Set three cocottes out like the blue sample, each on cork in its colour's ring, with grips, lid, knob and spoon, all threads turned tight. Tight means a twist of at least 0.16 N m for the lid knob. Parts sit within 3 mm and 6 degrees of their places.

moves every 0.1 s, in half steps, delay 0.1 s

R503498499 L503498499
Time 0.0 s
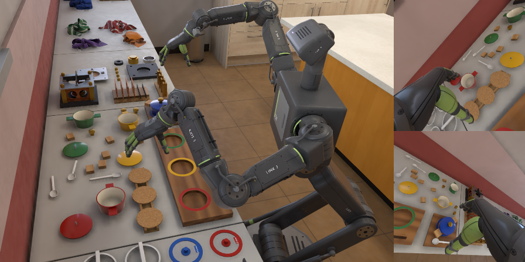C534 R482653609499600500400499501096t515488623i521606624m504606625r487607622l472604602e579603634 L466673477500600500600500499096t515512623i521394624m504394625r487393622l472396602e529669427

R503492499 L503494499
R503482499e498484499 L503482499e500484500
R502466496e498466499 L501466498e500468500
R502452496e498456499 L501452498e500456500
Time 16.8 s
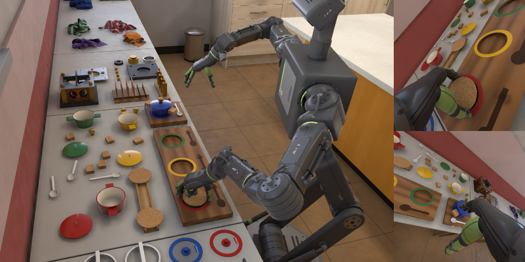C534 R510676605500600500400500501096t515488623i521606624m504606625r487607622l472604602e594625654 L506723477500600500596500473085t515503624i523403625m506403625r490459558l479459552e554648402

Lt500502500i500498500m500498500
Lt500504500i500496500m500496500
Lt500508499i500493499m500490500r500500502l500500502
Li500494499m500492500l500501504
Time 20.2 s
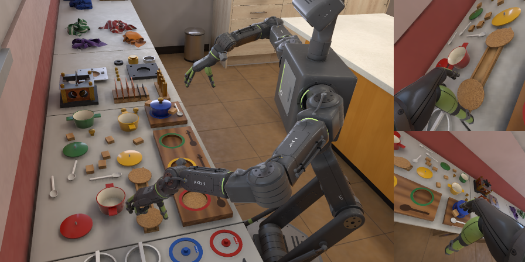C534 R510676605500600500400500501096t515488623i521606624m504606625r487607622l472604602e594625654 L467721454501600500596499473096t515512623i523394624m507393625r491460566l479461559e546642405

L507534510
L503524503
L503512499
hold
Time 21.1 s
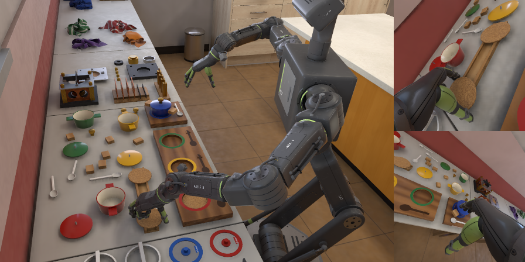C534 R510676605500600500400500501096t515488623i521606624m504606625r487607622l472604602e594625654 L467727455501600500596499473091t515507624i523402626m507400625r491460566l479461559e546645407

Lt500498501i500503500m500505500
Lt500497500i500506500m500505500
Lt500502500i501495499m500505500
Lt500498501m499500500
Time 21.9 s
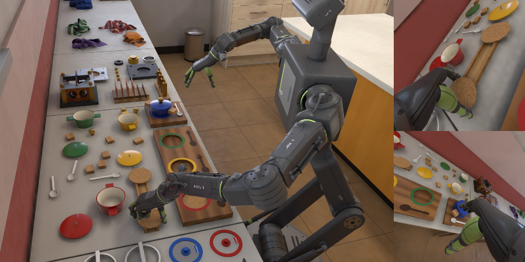C534 R510676605500600500400500501096t515488623i521606624m504606625r487607622l472604602e594625654 L468727455501600500596499473088t515504625i524400626m506403625r490460563l479461557e546645407

Lm500504500l501499498
L502490501r500500497l500500498
L504474506499502502500l500500498e500484496
L511466525499504502500r500499498l500499498e496484498
L521468555500508500500e491492505
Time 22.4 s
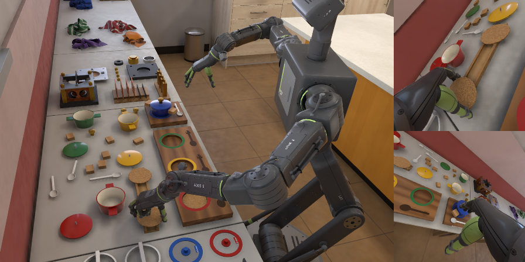C534 R510676605500600500400500501096t515488623i521606624m504606625r487607622l472604602e594625654 L468723456500600499596500472088t515504625i524400626m506403625r490461560l479460554e546643406

L532474582500510500500r500499499l500499499e485502513
L537480595500512500500r500499499l500499499e480506520
L539484600500512500500t499497500e474510528
L539484600500514500500r500499499e472514534
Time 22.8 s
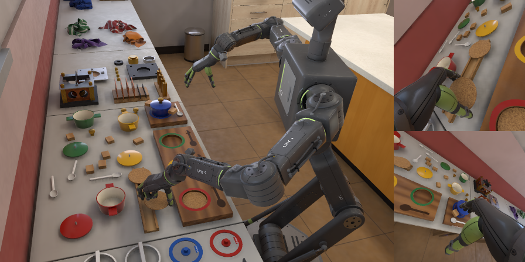C534 R510676605500600500400500501096t515488623i521606624m504606625r487607622l472604602e594625654 L473719472500600499594500466088t515504625i524400626m506403625r490459558l478459553e543643409

L539484600500514500500i500501500r500499499e470514537
L539486600502512501500t500496500m500505500e465510546
L540486598502512501500t500495501i500501500e466512548
L537484593500512500500i500501500e467510551
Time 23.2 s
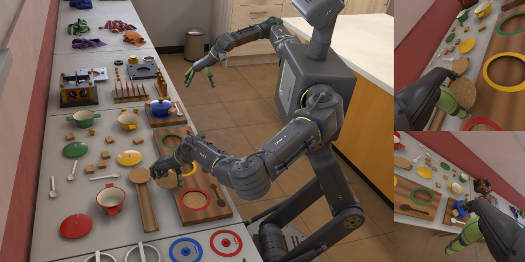C534 R510676605500600500400500501096t515488623i521606624m504606625r487607622l472604602e594625654 L483716497499600500590500456087t515504625i523401626m506403625r490458557l478458552e535647420

L532486580500512500500t500494501m500505500
L525490561500510500500
L518494539i500503501m500502500
L509496515t500496500i500505501m500501500
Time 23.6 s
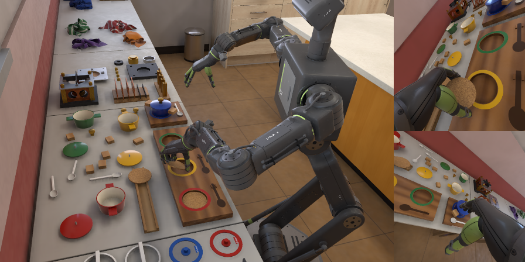C534 R510676605500600500400500501096t515488623i521606624m504606625r487607622l472604602e594625654 L488714512499600499586500449082t515501625i524400626m506407625r490458557l478458552e530648427

hold
hold
Lt501495500m500502500
Li499504500
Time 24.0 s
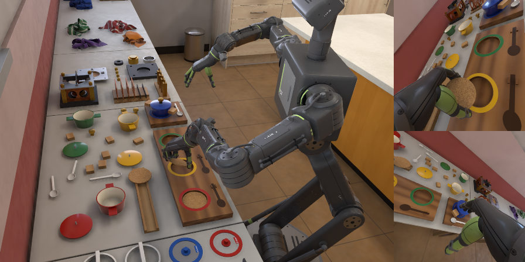C534 R510676605500600500400500501096t515488623i521606624m504606625r487607622l472604602e594625654 L489714514500600499586500449082t514502625i524401626m506408625r490458557l478458552e530649428

Lt501494500i499505500m500502500
hold
Lt500493501m500502500
Lt500495501i500503501m500501500r500500501
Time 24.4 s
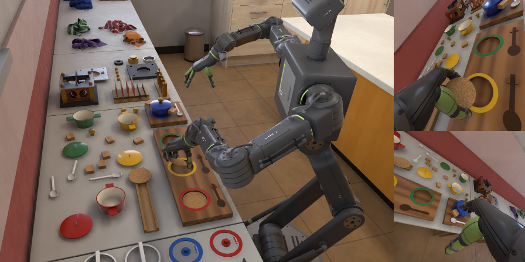C534 R510676605500600500400500501096t515488623i521606624m504606625r487607622l472604602e594625654 L489714514500600499586500449080t515501624i523402625m506409625r490458557l478458552e530649428

Lt500496501m500499500l501501501
L502500501505500498500t501497500i500503500r500500503l501501502
L504502506515500491500i500504500r500501503l501501503
L509506509522500486500t501494501i499506501m500502500l500501502
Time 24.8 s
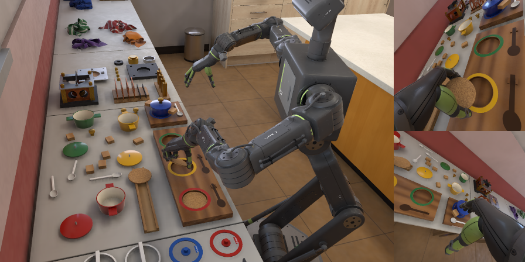C534 R510676605500600500400500501096t515488623i521606624m504606625r487607622l472604602e594625654 L489714515501600502586500449081t515501624i524402625m506409625r490458560l479459554e530649427

L510508511525502483500t500495501i499504501r499500500l500501500
L510508513527502479500t500496501i500503501m500501500
L508508512527500479500t500497500m500499500
L510510513526498481500i500502500r500500501l500500501
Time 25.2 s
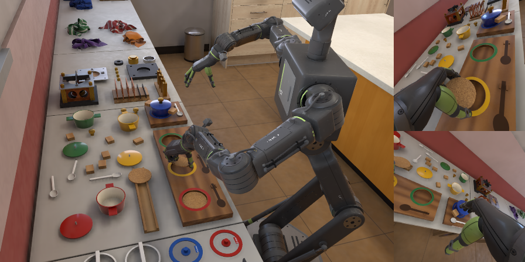C534 R510676605500600500400500501096t515488623i521606624m504606625r487607622l472604602e594625654 L491716518514597518585498448080t515501625i523402625m506410625r490459560l479460555e532651426

L512514512526500481500t500496500i499504501
L509516509522500486500i499503500
L503520503512498492500t501497500
L502518501i500502500r500500501l501500501
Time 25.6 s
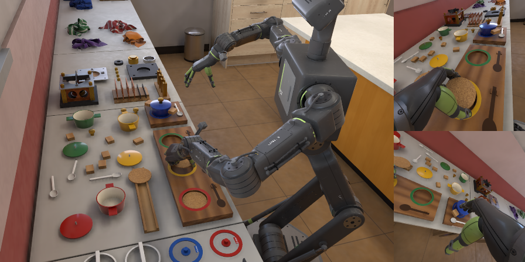C534 R510676605500600500400500501096t515488623i521606624m504606625r487607622l472604602e594625654 L493719521527589537585496448081t515501624i523402625m506409625r490459561l478460556e534654425

Lt500498501e497498503
Lr500500502l501500501
Lm500499500l500500501
Lt500498500
